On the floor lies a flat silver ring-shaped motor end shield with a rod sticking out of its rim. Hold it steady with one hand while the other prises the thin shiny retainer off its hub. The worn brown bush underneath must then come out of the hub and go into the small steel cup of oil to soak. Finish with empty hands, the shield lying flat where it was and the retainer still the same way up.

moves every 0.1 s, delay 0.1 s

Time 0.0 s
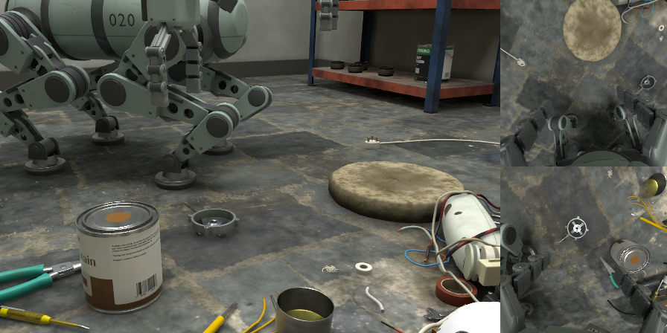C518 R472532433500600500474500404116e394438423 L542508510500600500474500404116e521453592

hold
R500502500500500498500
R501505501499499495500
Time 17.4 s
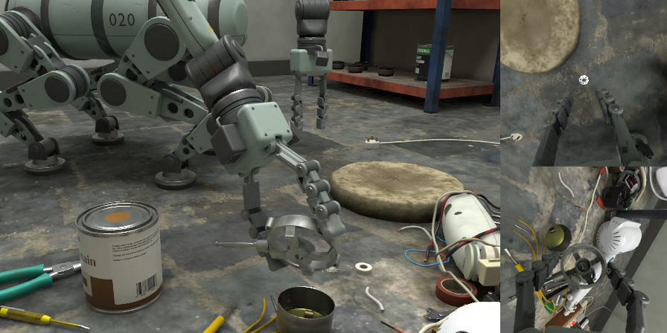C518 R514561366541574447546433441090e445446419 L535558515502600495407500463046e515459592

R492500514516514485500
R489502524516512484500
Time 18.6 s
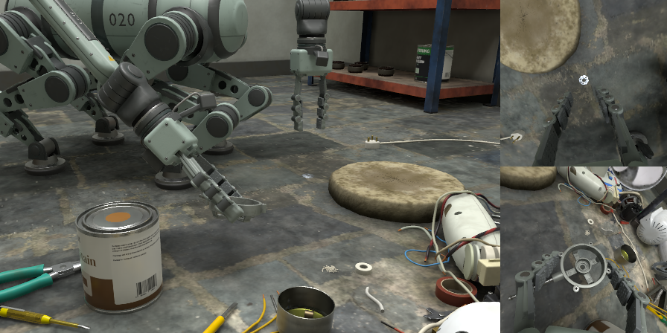C518 R493570416570569483497479402090e399466455 L535558515502600495407500463046e515459592

R483522542513500495500
R486525537510500496500
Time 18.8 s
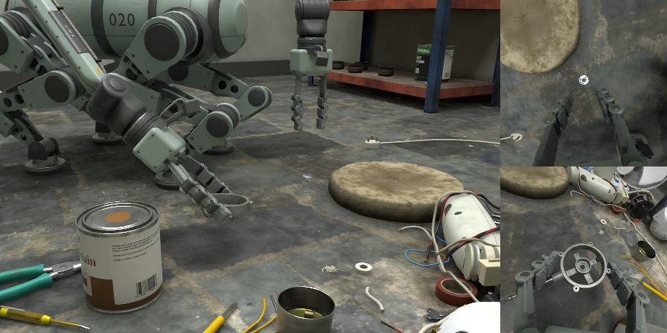C518 R489574426574566490495490401090e398469465 L535558515502600495407500463046e515459592

R491524525505500498500
R495522514
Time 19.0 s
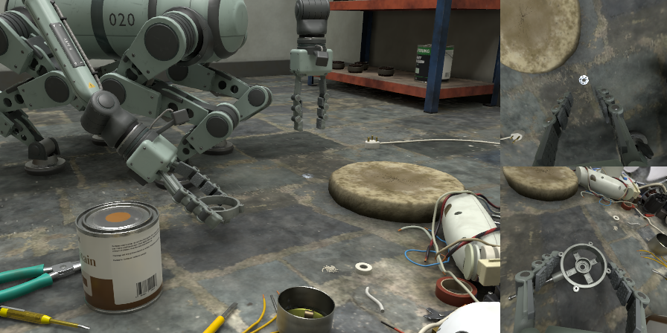C518 R485580435576564495495498400090e400472471 L535558515502600495407500463046e515459592

R499516505
R500510501501500500526
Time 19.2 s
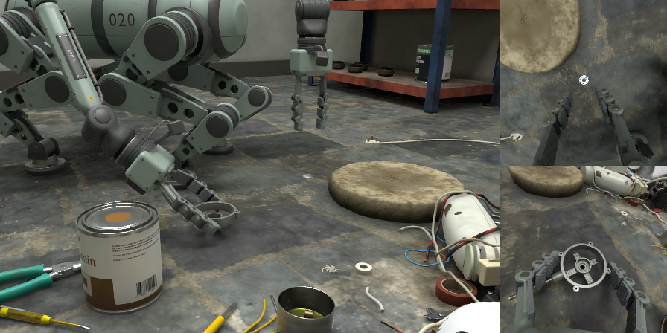C518 R484585438577564496496499400090e405474474 L535558515502600495407500463046e515459592

R500504499
R500501499500500501500
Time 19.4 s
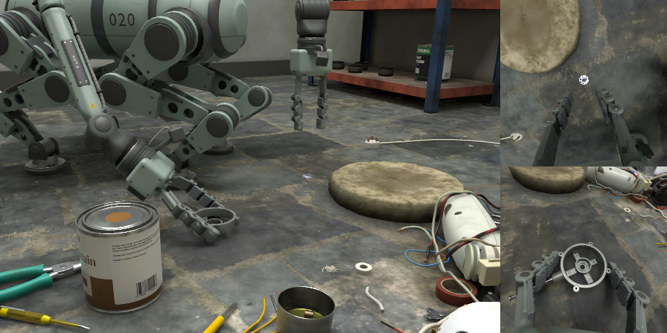C518 R484587439577564497495500400090e408475473 L535558515502600495407500463046e515459592

hold
hold
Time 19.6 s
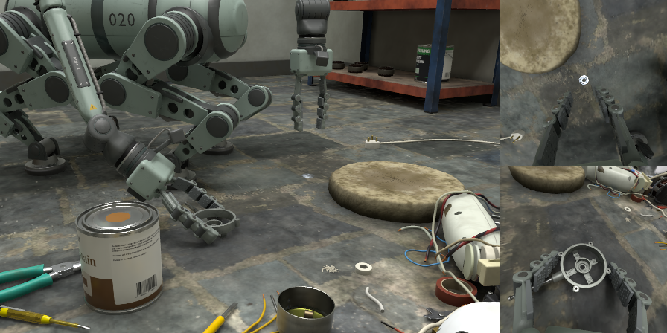C518 R484587439577564497495500400097e408475473 L535558515502600495407500463046e515459592

hold
hold
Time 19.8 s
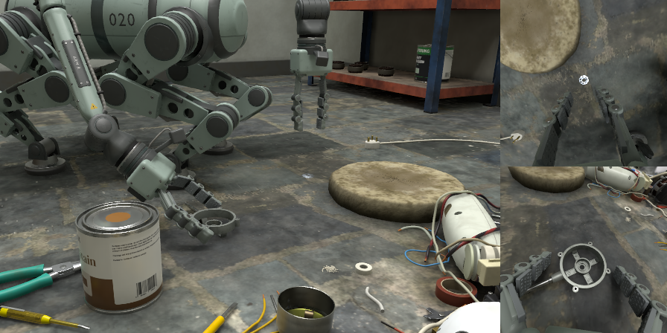C518 R484587438577564497495500400116e408475473 L535558515502600495407500463046e515459592

hold
R497494500
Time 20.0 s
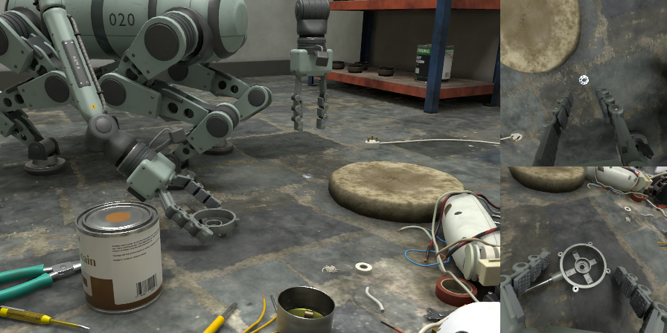C518 R484587438576564497495500400116e408475473 L535558515502600495407500463046e515459592

R494487500
R489476501
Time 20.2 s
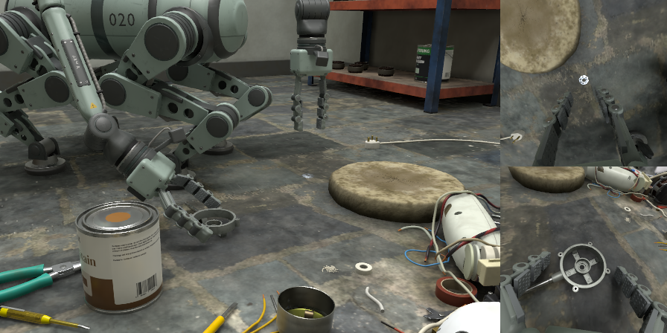C518 R484586438576564497495500400116e407474473 L535558515502600495407500463046e515459592

R484467501
R480463501
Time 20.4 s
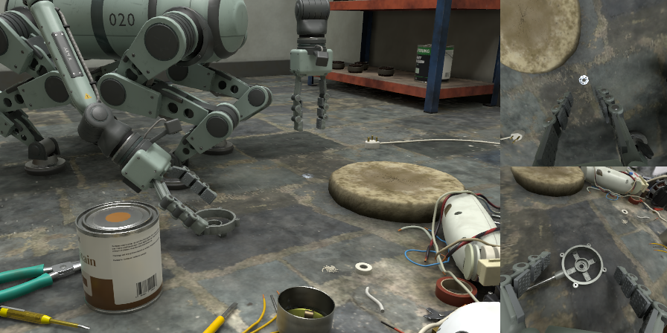C518 R481581439576565496495500400116e399472473 L535558515502600495407500463046e515459592

R481464501
R485473501
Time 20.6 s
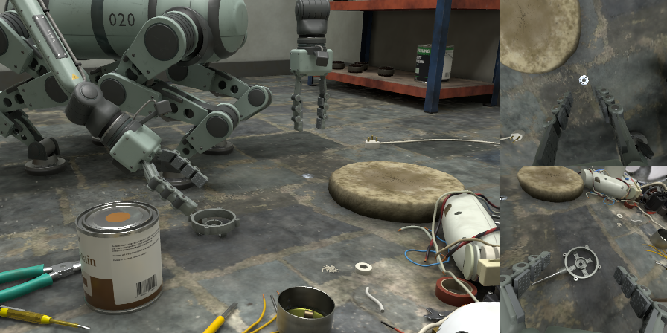C518 R477573439576565496495500400116e388466472 L535558515502600495407500463046e515459592

R490484500
R496493500
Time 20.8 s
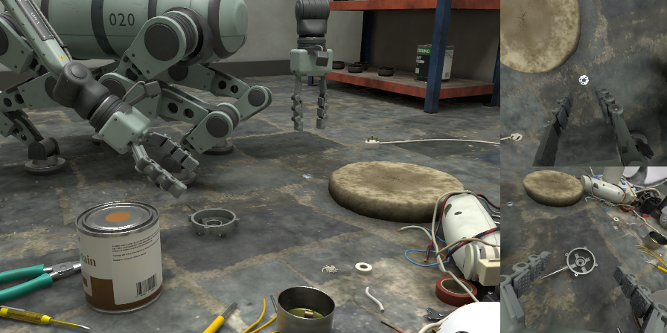C518 R473567439576565496495500400116e381461471 L535558515502600495407500463046e515459592

hold
hold
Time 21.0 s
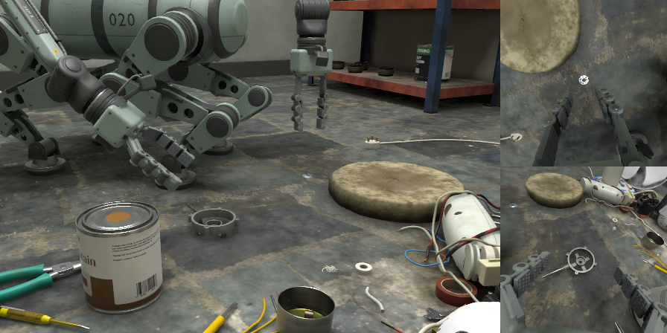C518 R472565439576565497495500400116e379460470 L535558515502600495407500463046e515459592

hold
hold
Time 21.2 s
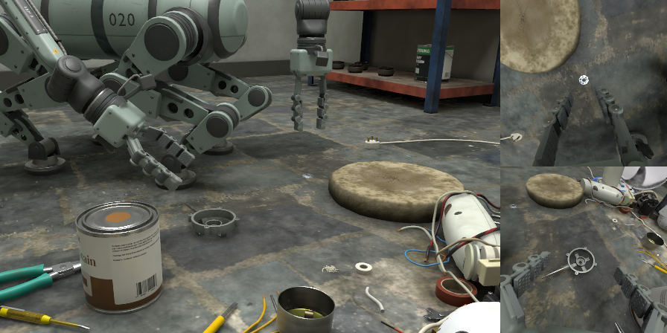C518 R472565439576564497495500400116e379460471 L535558515502600495407500463046e515459592

hold
hold
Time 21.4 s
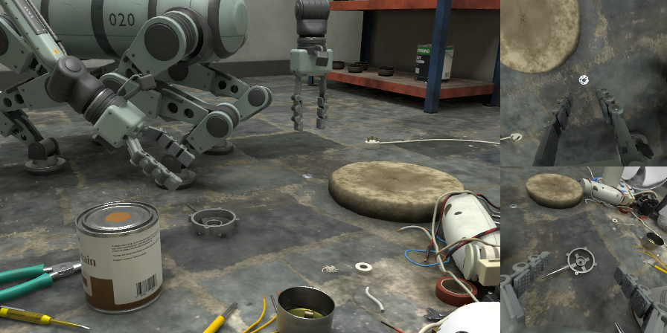C518 R472565439576564497495500400116e379460471 L535558515502600495407500463046e515459592

hold
hold
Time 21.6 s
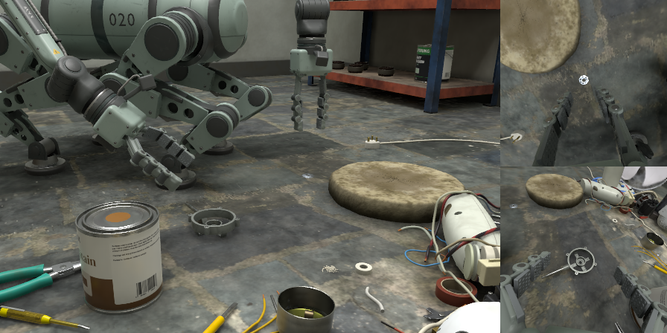C518 R472565439576564497495500400116e380460471 L535558515502600495407500463046e515459592

hold
hold
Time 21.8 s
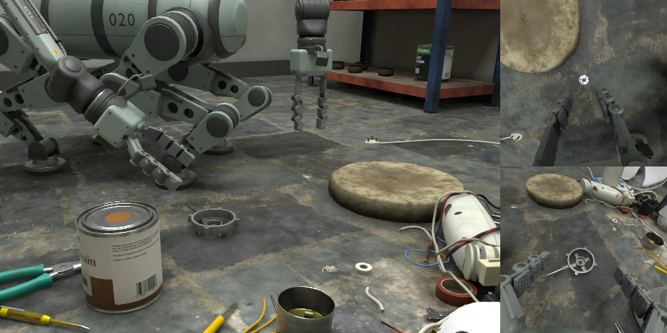C518 R472565439576564497495500400116e380460471 L535558515502600495407500463046e515459592

hold
hold
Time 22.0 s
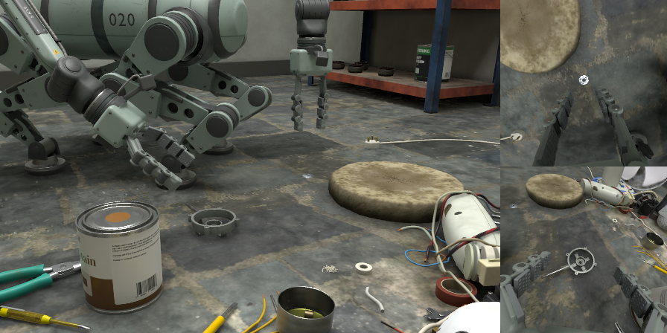C518 R472565439576564497495500400116e380460471 L535558515502600495407500463046e515459592

hold
hold
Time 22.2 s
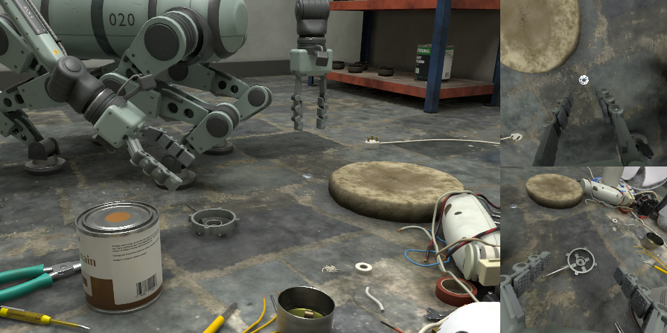C518 R472565439576564497495500400116e380460471 L535558515502600495407500463046e515459592

hold
hold
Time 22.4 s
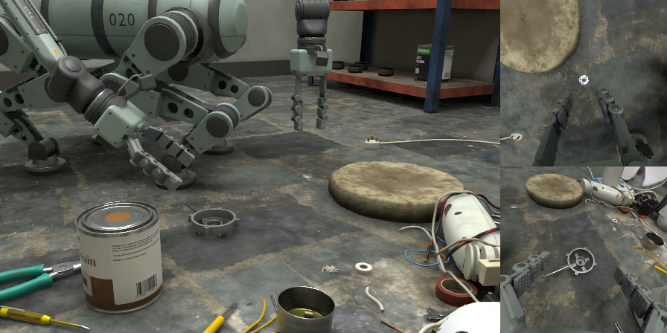C518 R472565439576564497495500400116e380460471 L535558515502600495407500463046e515459592

done
